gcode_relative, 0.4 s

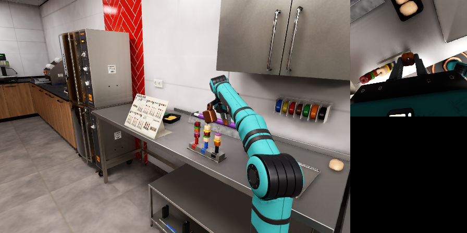R 407 519 248, 34 -2 -94, -3 -100 1, 29. Base. Camera -395 -180 602, 52 80 -31, 84 -55 1

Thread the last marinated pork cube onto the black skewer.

G91 G1 X-8.7 Y15.7 Z-6.6 A0.3 B0.1 C4.8 S23.8
